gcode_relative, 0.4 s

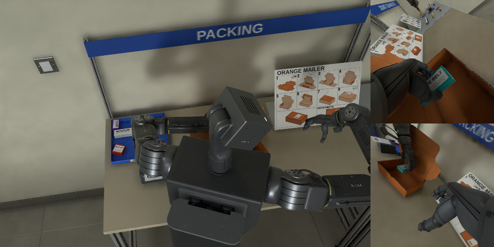R 482 -297 236, -17 12 -98, 58 82 0, 70, tips 13 -2 104, 18 81 105, 3 81 105, -11 81 102, -23 80 90. L 438 2 116, -1 0 -100, -64 77 1, 40, tips 13 -15 105, 18 -68 106, 4 -67 105, -10 -67 102, -23 -64 92. Base. Camera -466 -101 1327, 61 23 -76, 29 -96 -5

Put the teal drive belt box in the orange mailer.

T1 G91 G1 X0.0 Y0.0 Z0.0 A0.0 B0.0 C0.0 S70.5
T2 G91 G1 X28.2 Y-34.2 Z-27.3 A0.0 B0.0 C0.0 S25.3
